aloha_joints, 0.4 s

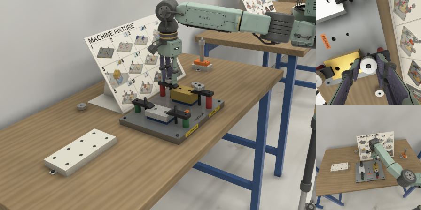R joints -94 107 87 70 75 99 -52, 557 506 104, 0 0 -100, 96 -29 0, 34. Torso joints 609. Base. Camera -125 1436 581, 56 -69 -45, -80 -60 -6
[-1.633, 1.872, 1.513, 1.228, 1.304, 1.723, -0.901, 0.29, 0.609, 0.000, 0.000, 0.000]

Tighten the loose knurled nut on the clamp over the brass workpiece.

[-1.627, 1.836, 1.463, 1.228, 1.355, 1.760, 0.009, 0.25, 0.609, 0.000, 0.000, 0.000]
